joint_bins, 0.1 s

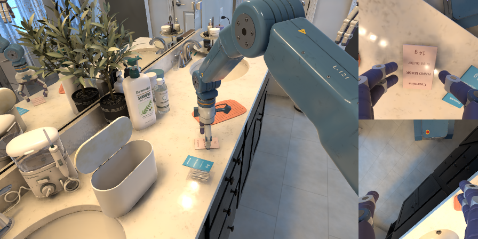R joints 161 0 86 0 -74 -90, 546 -225 1240, 0 0 -100, 0 100 0, 126, tips 0 -75 146, 12 74 147, -12 74 147. L joints 120 4 75 -3 -43 -20, 634 257 930, 1 0 -100, -95 31 -1, 66, tips 0 42 145, 12 -41 147, -12 -41 146. Torso joints 782. Camera 19 533 1493, 78 -23 -58, -33 -94 -7

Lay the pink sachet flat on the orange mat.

128 128 128 128 128 128 255 128 128 128 128 128 128 128 128 128 127 128 127 128 128 127 133 128 128 128 128 128 128 128 128 128 128
